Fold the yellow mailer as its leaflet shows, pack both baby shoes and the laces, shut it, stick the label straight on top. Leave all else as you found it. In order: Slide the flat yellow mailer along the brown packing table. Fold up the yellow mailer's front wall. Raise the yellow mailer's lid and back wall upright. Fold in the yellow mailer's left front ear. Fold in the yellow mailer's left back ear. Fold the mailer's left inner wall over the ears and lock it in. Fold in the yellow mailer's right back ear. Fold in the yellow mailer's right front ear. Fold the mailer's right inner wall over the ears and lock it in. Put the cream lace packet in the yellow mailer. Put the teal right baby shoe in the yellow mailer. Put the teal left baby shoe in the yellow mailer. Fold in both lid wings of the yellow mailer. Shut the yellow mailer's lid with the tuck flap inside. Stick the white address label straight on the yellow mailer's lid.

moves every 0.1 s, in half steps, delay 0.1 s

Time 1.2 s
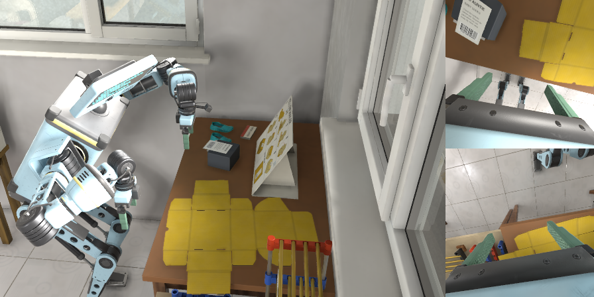C534 R417772556501600500508500600110e356748518 L461762661500600500492500400110e439719733

hold
B502498500
B505492501
B511484502
B516477503
B519472503
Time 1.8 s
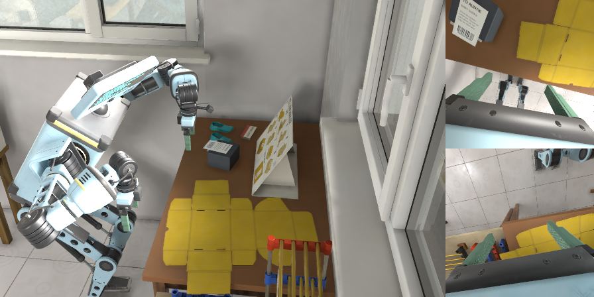C534 R421772551501600500508500600110e361748512 L465762655500600500492500400110e442719727

B521469504
B521469504
B520470503
B517475503
B514480502
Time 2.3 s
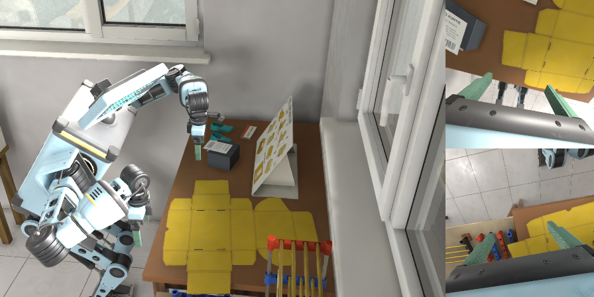C534 R432772534501600500506500600110e373748495 L475762639500600500493500400110e451719711

B509488501
B503495501
hold
hold
hold
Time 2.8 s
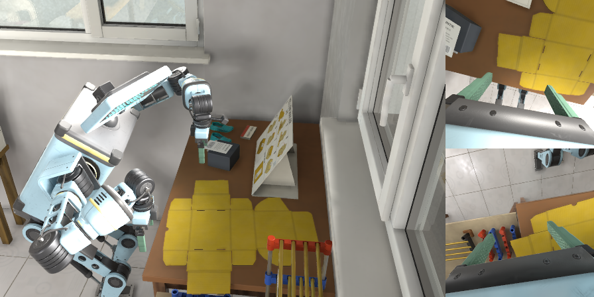C534 R434772532501600500506500600110e375748492 L477762637500600500494500400110e453719708

hold
hold
L498500499499500502500
L494500495495498504500
L487502488491494506500e499500509
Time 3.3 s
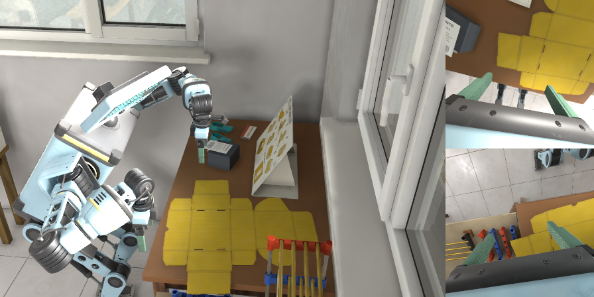C534 R435772531501600500506500600110e375748492 L476762636498600499494498400110e453719709

L480502483486492509500e497496510
L475498477481488513500e497496515
L468496472478484516500e497500518
L463494466475482521500e497500518
L457488461470478528500e496500522
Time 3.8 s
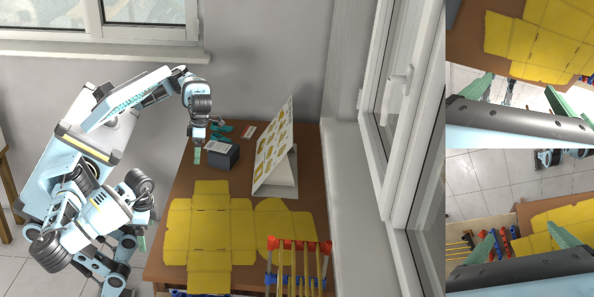C534 R435772531501600500506500600110e375748492 L467762628484596476511478403110e452719712

L452478458466472533500e494500528
L450468456466466537500e493500534
L453460456465464544500e493500530
L457450457465460549500e493502534
L463440459464454556500e490502537
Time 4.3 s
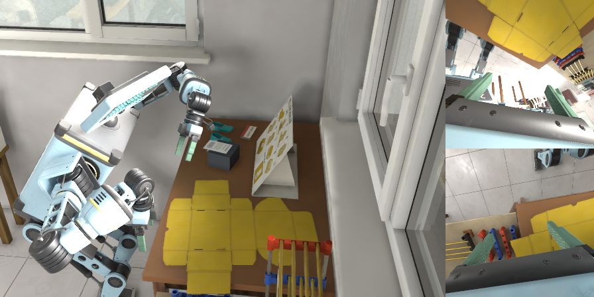C534 R435772531501600500506500600110e375748492 L455753617466575444549463421110e450718721

L473430463465452561500e489504539
L486424468469450566500e489506539
L503422475471448570500e489508539
L519424484472446576500e486506539
L534432495476444581500e485508541
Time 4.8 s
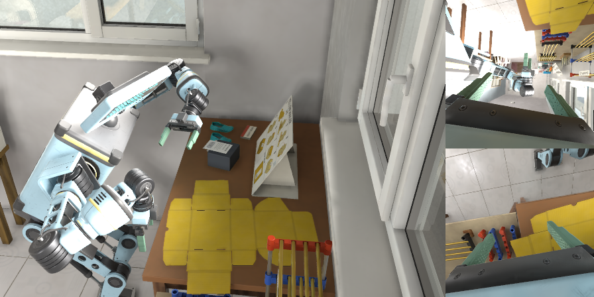C534 R435772531501600500506500600110e375748492 L453732609468531410594496465110e447719731

L546442504478446581500e483506540
L558456515480446582500e483506537
L567472524482446583500e482508539
L571490535484446583500
L571508542487448582500
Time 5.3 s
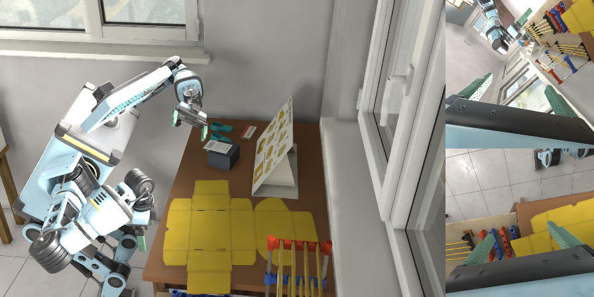C534 R435772531501600500506500600110e375748492 L469722614506503400575566507110e442721742

L565522547488452578500
L557536551491454573500
L547548554494456570500e483506527
L536552553494458562500
L528558553498462558500
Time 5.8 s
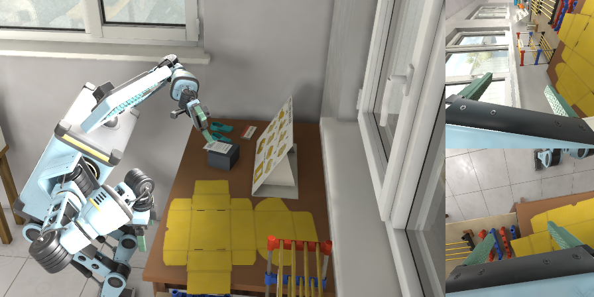C534 R435772531501600500506500600110e375747492 L484732628543514411509598520110e437723750

L520556551498466553500
L510552544499470546500
L503548540499474539500
L500540534500480530500
L498532526502484524500
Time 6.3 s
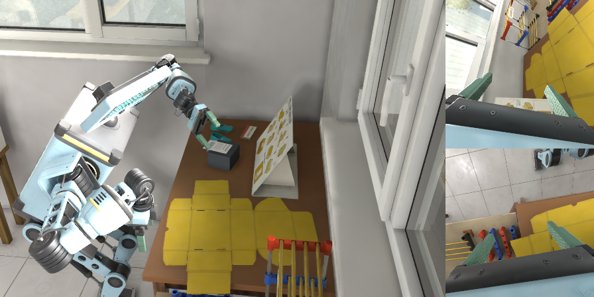C534 R435772531501600500506500600110e375748492 L487746639555534424464592515110e434724755

L499522519503488517500
L499512509501494508500
hold
L500502500
L500500500500500500500
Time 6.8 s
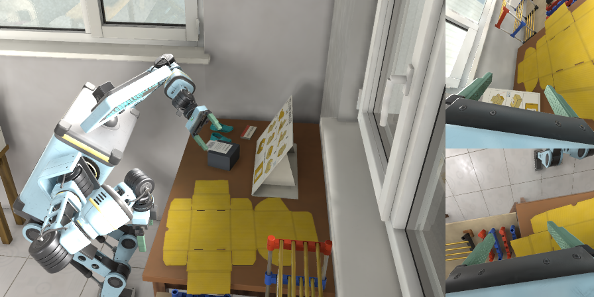C534 R435772531501600500506500600110e375748492 L486749642556540427455588514110e433724755

hold
R503502502500498500500 L497502498500500503490
R521512515501486498500 L483522483504496508500
R540522527502472497500 L465544467508490516500
R551526532504466498500 L453558456509486521500
R554528534505464496500 L445566450511484525500
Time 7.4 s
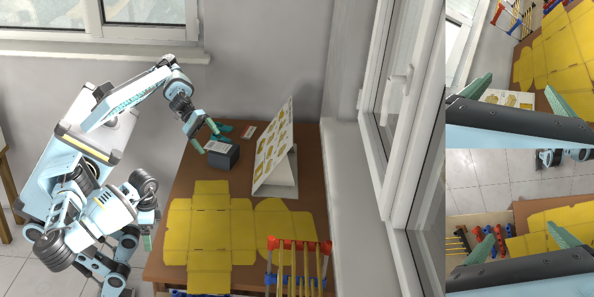C534 R440775535502600502492499600110e382746493 L481756637556548432447583515110e439723748

R554528534504464495500 L443568449512484528500
R553528536504464495500 L443568449512484528500
R553528536504466495500 L443568449511484525500
R553528536504466495500 L443568449511484525500e537496401
R553528536504464495500 L442568448512484528500e531498399
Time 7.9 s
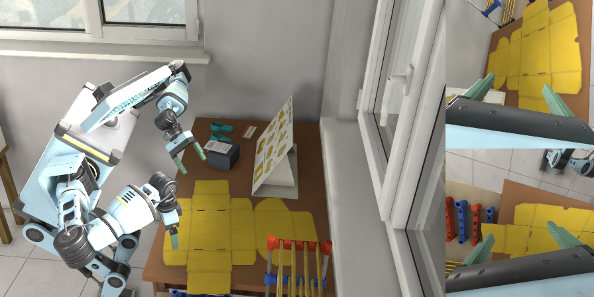C534 R455783545504600506459496591110e395746496 L465775623550568446426566513100e450721724

R551528535505464496500e546498519 L443570449512484528500e526508396
R553528533505464496500 L445568450513484527500
R553526533504464495500 L444568452511484525500
R551528535504466495500 L442568450510484527500
R553528536504466495500 L443566449510486527500
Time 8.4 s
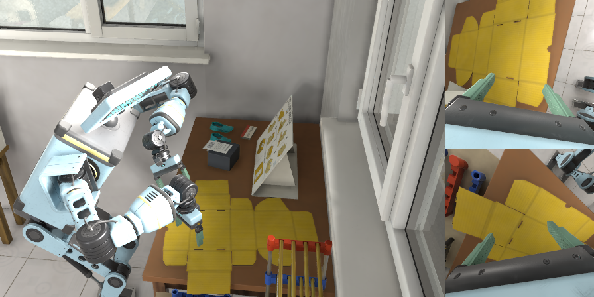C534 R470791554505599511430495572110e409747502 L449794609537585462410543506100e456727696

R553528536504464495500 L450560454510488524500e500530418
R551526535504464495500 L458550462509488519500e497526433
R553528536504466495500 L474530478506492512500
R554530534502466497500
R553526536504464495500
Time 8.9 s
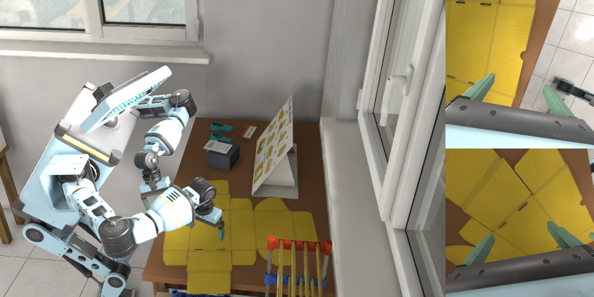C534 R485799564503599516410496544110e422751511 L439806600525593473403526499100e456733682

R553526536504464495500e545508543
R553528533504464495500e544508545
R553528536504464495500
R550530534502466497500
R546522531502470497500
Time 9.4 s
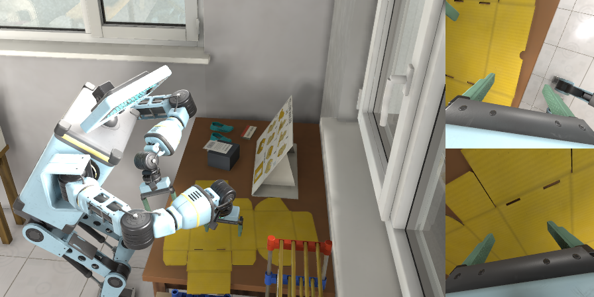C534 R500806574501598520401499511110e435754523 L439806600525593473403526499100e456733682

R528516520502482497500
hold
hold
R501498498500500500500
hold
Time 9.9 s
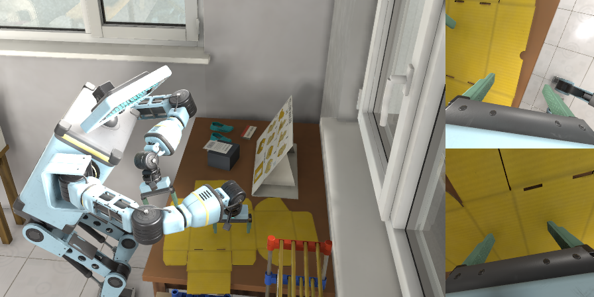C534 R505809577500598521400500500110e438755527 L439806600525593473403526500100e456733682

R500500500
R498502499 L500502500
R498512499 L500508500500502500500
R498524499500502500500 L502514501
R500530497 L503516502
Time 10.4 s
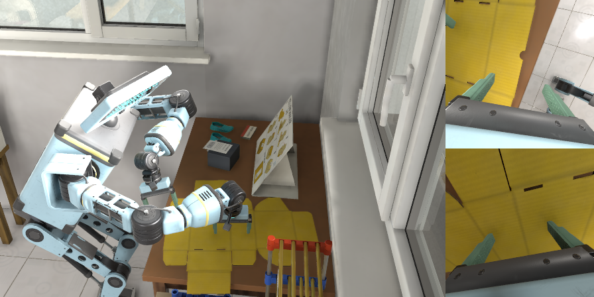C534 R505810577500598521400500500110e437757527 L439807600525593472403526500100e456734682

R495528496500502500500 L503516502500502500500
R480516498 L502516504
R460514498 L502516504
R446514500e475500467 L503516502500502500500
R443514500e471498464 L502514501
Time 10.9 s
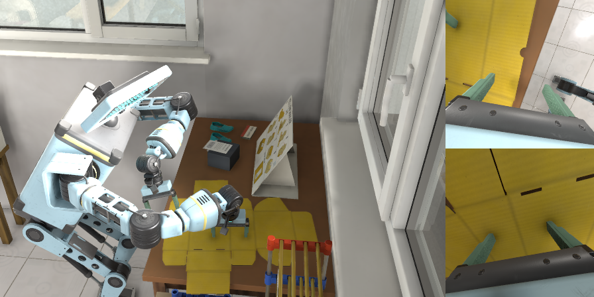C534 R500813576501598521400501501108e434757522 L440812601524593472403525501100e457737683

R442514502e474502468 L500516503500502500500
R444514502e474506471 L500516503
R462514502e481502479 L502508501
Re493506493
hold
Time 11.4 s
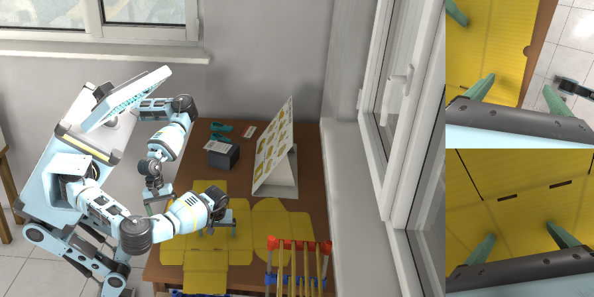C534 R490813576501598521400501501108e429757517 L440815602524593472403525503100e457739683

hold
R494480501 L500470500500500500510
R494450498 L502440501
R500438483498502499500 L510438510502500501500
R500458463496502502500 L523458519504500505500
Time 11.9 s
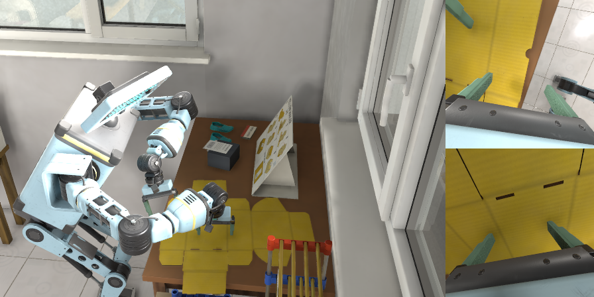C534 R489807576500598520400500501110e428754516 L440807602524593472403526503110e456733686

R503480435492500504500e485480484 L547480534507498510500e505488548
R503494411488500506500 L567494551511498513500e505496558
R504500396486500505500 L575502560512498514500
R502502392485500507500 L579504562513498517500
R503502391485500507500 L580502563513498517500
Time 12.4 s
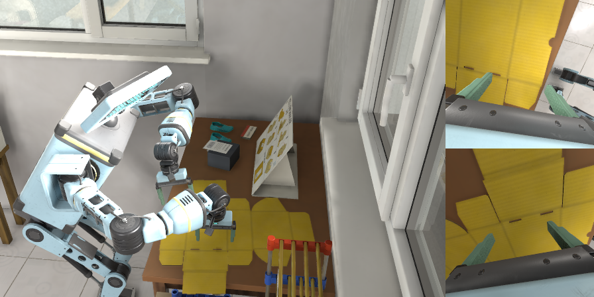C534 R489803554496599511400496502110e423751511 L456803614514597480401515503110e458734701

R502502395486500505500 L580502563513496517500
R500510411486500505500e487492491 L580502563514496515500
R502520432489500505500 L580502563514498515500
R501534464 L580502563514498515500
R499550487 L577506561514498515500
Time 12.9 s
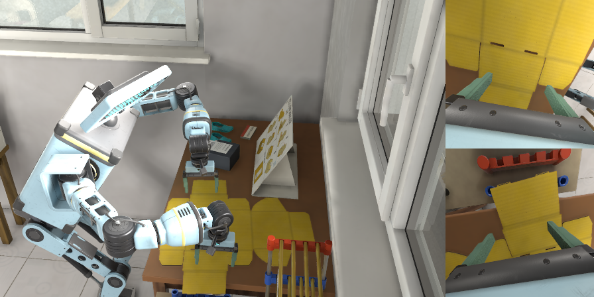C534 R490806530491600501400491503110e420752509 L479804631499600493400499502110e459739709

R501544498 L564512549511498513500e502510494
R497534500 L544522532507498507500
R484518501 L523534516
R469512502 L508546506
R457510501 L503544500500500500500
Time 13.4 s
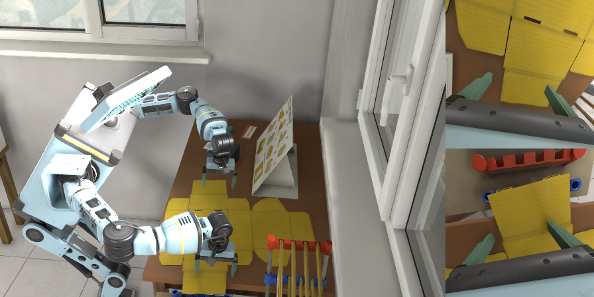C534 R488814530494600500400494503110e417755507 L492810641491600499400491500110e459744707

R453510500 L497532498
R454510499e473496483 L484516498
R458508499 L468516499
R457508501 L456514500
R456508500 L448512500
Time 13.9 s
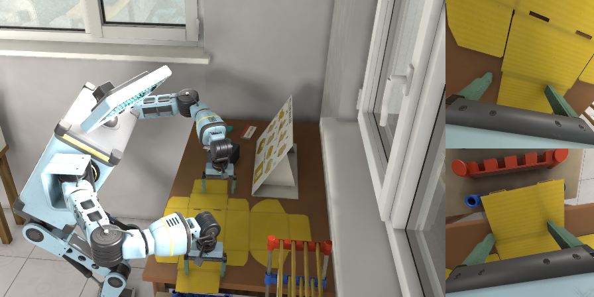C534 R478814530495600500400495503110e409754502 L489814641495600499400495499110e459745710

R466508500 L447512498e499496504
L448512500e499496504
L448512500e500504507
L451512499
L461512499
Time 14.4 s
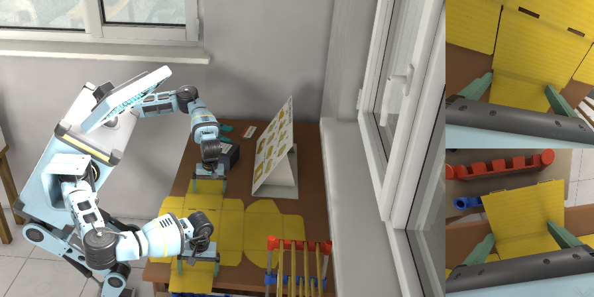C534 R475814530494600500400494503110e407754500 L480814641496600499400496499110e459742713

hold
hold
hold
R494478501 L488482499503502510490
R499450504 L488454496501502508500
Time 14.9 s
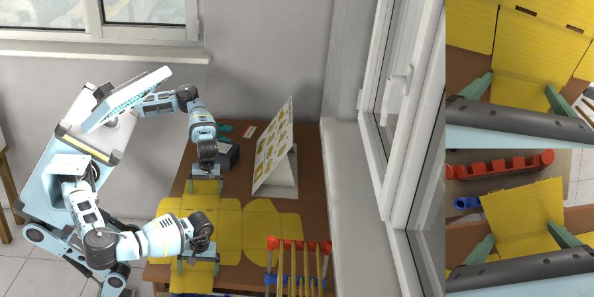C534 R474813530493600500400493503110e407754501 L477814641494600500400494500105e459742713

R513444519503500502500 L489446487498500503500
R518466540504500501500 L480464476494500498500
R526488563507500497500e535490520 L463482456491502491500e501480486
R532502585511502495500e540496527 L447496440488502486500e499484474
R535508597514502495500e546504531 L437502430486502482500e502486470
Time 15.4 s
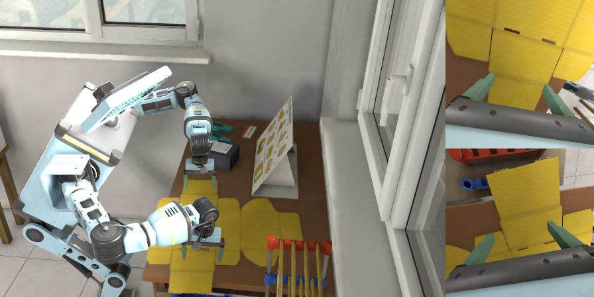C534 R480804544494600506400494503110e415751505 L469805632499600494400499501100e458737710

R536510603515502493500e549508535 L431504425484502481500e502488457
R538510601513502492500e546508539 L431504425486504482500e499490447
R537508599512502494500 L432502423486504482500e500488443
R533510588512502497500 L432502423484502481500e497490436
R525514570511500495500 L434502427484502481500e493492431
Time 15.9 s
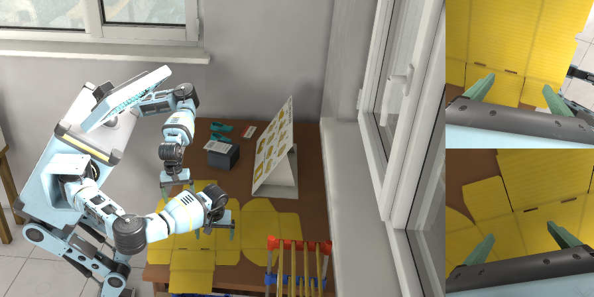C534 R491807571499598518400498504110e428753516 L450806611516597479401517502100e458733695

R515522543 L444506437486502485500e493498438
R507528517502500497500 L460510453490502490500e494504451
R502532504 L479522475495502494500e496508468
R500530500 L497534490
R500518500 L504538498
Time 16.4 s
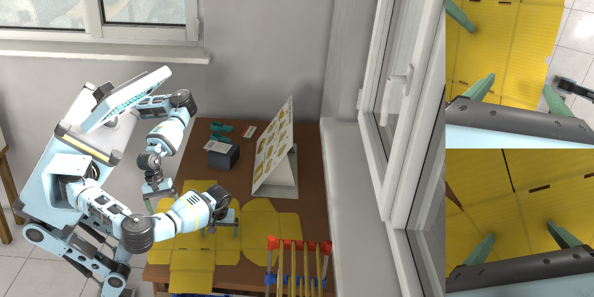C534 R493813576501598521400500504110e431757519 L440810601524593472403526502100e456735683

L504536501
L507536500
R500518500
L507528500501498496500
hold
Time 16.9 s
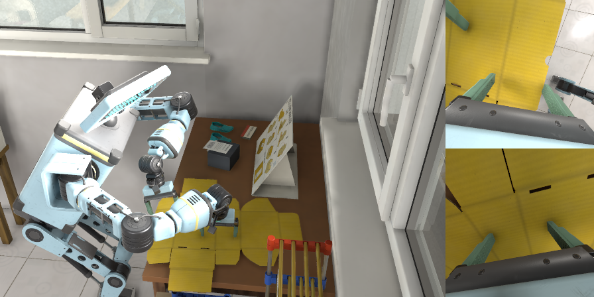C534 R493813576500598520400499504110e431757519 L440812601521593471403523502098e457737684

hold
L501516498
L494506495501496491500
L489506495500496493500
R500516500501502498500 L485512494
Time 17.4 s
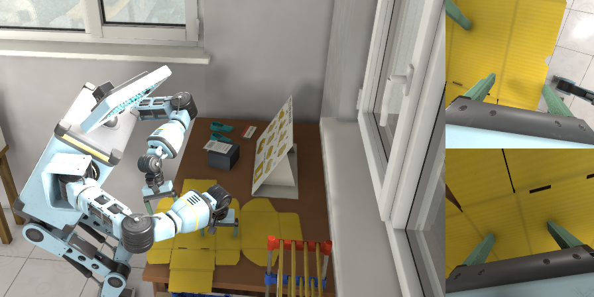C534 R493813577500598520400500504110e431757519 L440811601524593472403525501097e456736683

L489524495500498497500
L498528496
L503514500
hold
hold
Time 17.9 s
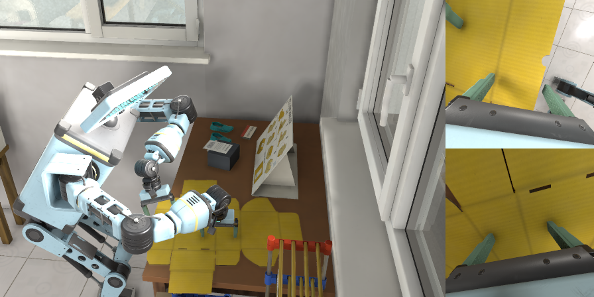C534 R493814577501598521400500504109e431757519 L438815600525593472403526500100e456739680

hold
hold
L504502501
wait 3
L510500503
L518500506500502500500
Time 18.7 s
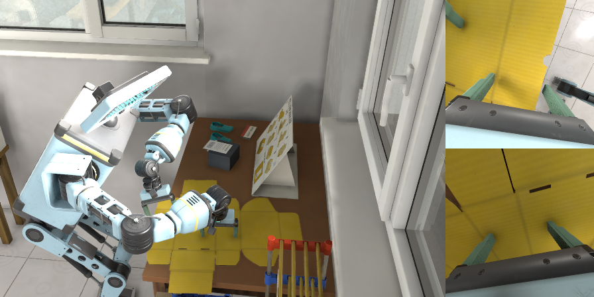C534 R493814577501598521400500504109e431757519 L438815600525593472403526500100e456739681

L518498506
L515494503500502500500
L512482501e499482509
L513470502500500500500
L517458500
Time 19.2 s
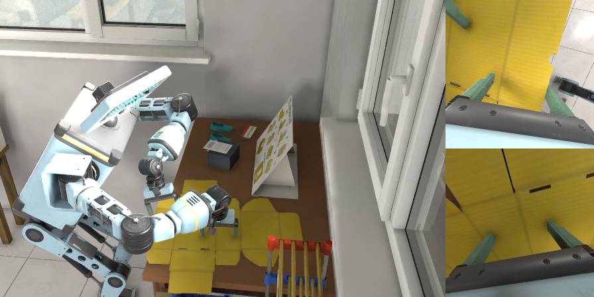C534 R493813577501598521400500505110e431757519 L441813601524593472403525502101e457736684

R498514499 L523450499
L533446499
L541446498
L546456499500498500500
L546470499499498504500e498486516
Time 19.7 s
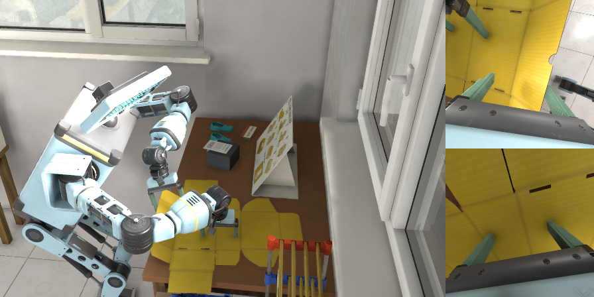C534 R493814577502598521400500505109e431757519 L448799601523593472403525502101e456730689

L541494498501498513500e504506515
L536516499499500522500
L530532500499498529500
L523536499500498530500
L516526499501500518500
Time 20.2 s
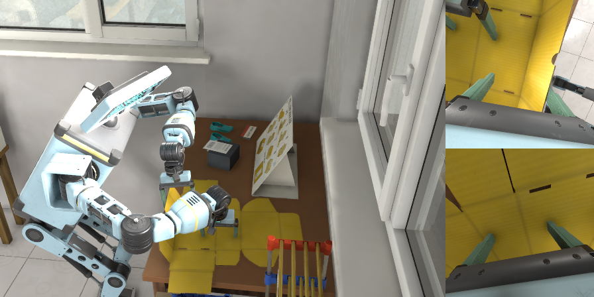C534 R493814577501598521400500505109e431757519 L455800601504596472400505502101e459739692

L508514499
hold
hold
L502502501501498498460
L497502500501498498460
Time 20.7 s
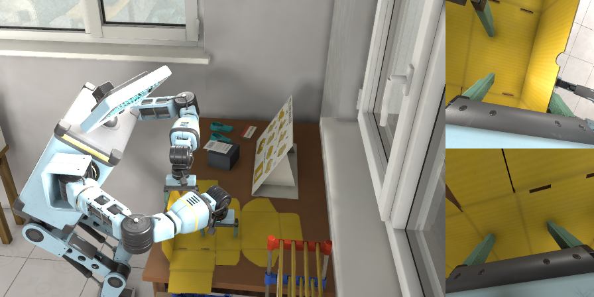C534 R493814577501598521400500505109e431757519 L456802601499596472400499502100e459740692

L494504501500500500460
L493504500500500500460
L493502500501500498460
R498508499 L493502500501500498460
R498484496502500501500 L493504500500500500465
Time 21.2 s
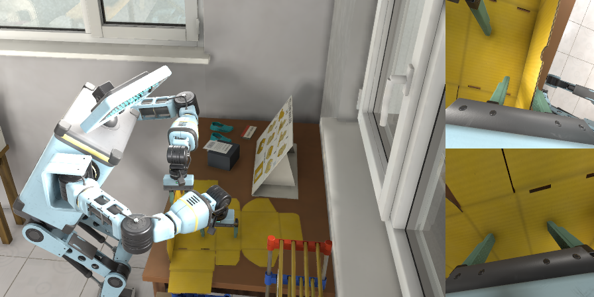C534 R493814577501598521400500505109e431757519 L454802601499596472400500502028e459740692

R501456491502504501500 L492502501
R509436474503516502500 L486498505497502500500
R513440462506528505500 L477496511496504499500e501490516
R518448459512532504500 L466492513493504500500
R523458462514532505500 L459488515490506503500
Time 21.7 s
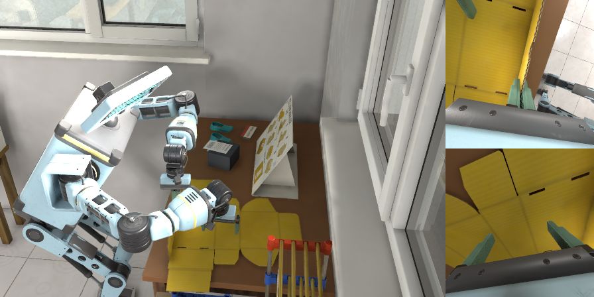C534 R495801570502597525402497520110e428752515 L449802603500595470400501504003e459738695

R528468468515532506500 L453486520488508503500
R533474475516532505500 L449484522488508503500
R535480479519530504500e498496499 L450484521488506503500
R536484481520530502500 L457488518488506503500
R539486484520530502500 L465490514490504503500
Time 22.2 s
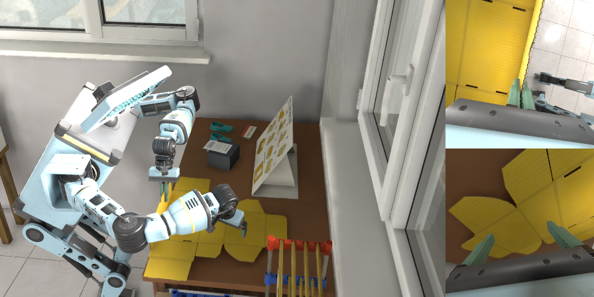C534 R503793563507592539412487546110e427752515 L437798608496592461401501511003e459738704

R539488487522528504500 L475492511492504504500e497496518
R538492488522528504500 L486496505e499498514
R538498488521528505500 L494500501
R537512493521526505500
R535524496521526505500
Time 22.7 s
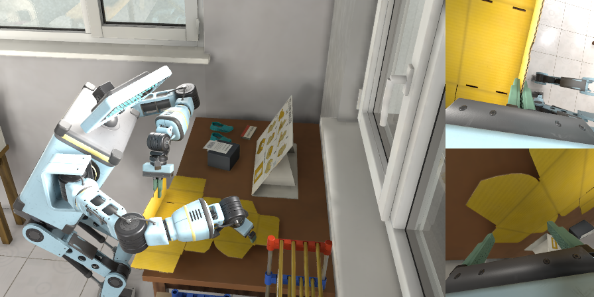C534 R514791559517582554428472564110e429755517 L432796611495591458401501514003e458737706

R530542500517520507500
R521552505514512508500
R511538505509506504500
hold
R500500500
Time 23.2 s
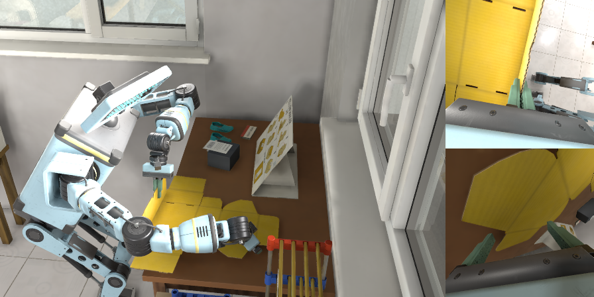C534 R520801559520576562439460568110e431761520 L432796611494591458401500514003e458737706

hold
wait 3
L497500500
hold
L498500499
hold
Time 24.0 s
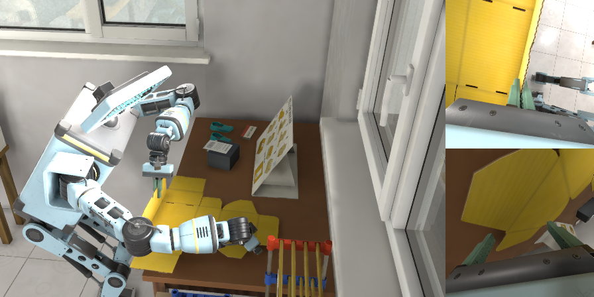C534 R520800559520576562439460568110e431761520 L432796611494591458401501514003e458737706

hold
R503508520
R507514537e509500511
R507504542
R503484534501498498500
R495458524506490499500
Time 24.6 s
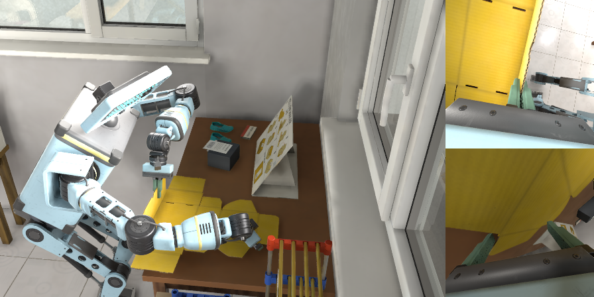C534 R521801567520576562439460568110e433761522 L432796611494591458401500513003e458737706

R488432513510484500500 L498502499
R478412506512480504500 L500508497503502500500
R468406504513476507500 L500514493511502498500
R460402501515474506500e507464507 L500518490514502498500
R456406500517474507500e507464507 L499518492514502498500
